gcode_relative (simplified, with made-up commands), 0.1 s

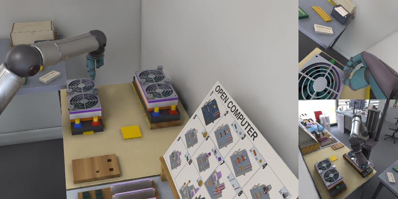R 594 323 99, -1 -1 -100, 18 98 -2, 17, tips 15 30 124, 24 61 125, 6 63 125, -10 40 62, -21 39 56. Base. Camera 245 -1001 848, 36 76 -54, 91 -41 2

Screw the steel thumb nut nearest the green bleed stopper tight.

G91 G1 X-0.3 Y0.3 Z-0.2 A-0.1 B0.1 C-10.4 S1.5
M100 (ring) 0.1 -0.1 -1.5
